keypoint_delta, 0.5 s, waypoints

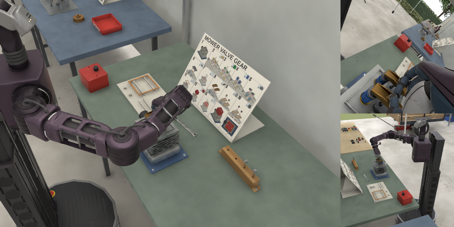R -33 891 882, -2 100 3, -59 -4 81, 1, tips 15 28 91, 16 46 91, 5 37 54, -9 36 48, -18 35 44. Base. Camera 1080, 1 70 71, 100 -1 0

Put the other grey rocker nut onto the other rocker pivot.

R498501503498499494515501492t501509497i501491495m500501499r500500500l500500499 B500500500
